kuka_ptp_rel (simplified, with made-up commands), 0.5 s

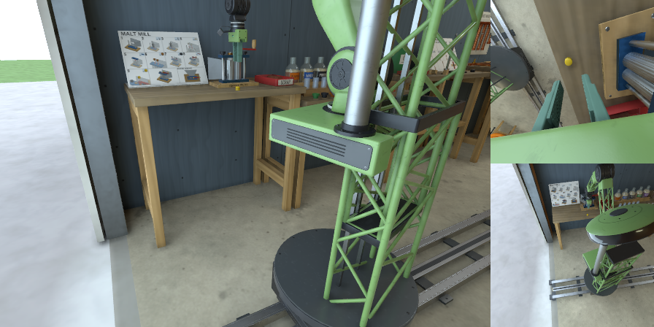R joints 9 30 115 0 36 -85, 741 -102 930, 0 0 -100, 97 -24 1, 34. Torso joints 560. Base. Camera -367 773 1018, 70 -59 -40, -64 -77 1

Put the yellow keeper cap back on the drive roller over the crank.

PTP_REL {A1 -0.34, A2 5.48, A3 3.92, A4 -0.01, A5 -9.40, A6 0.35}
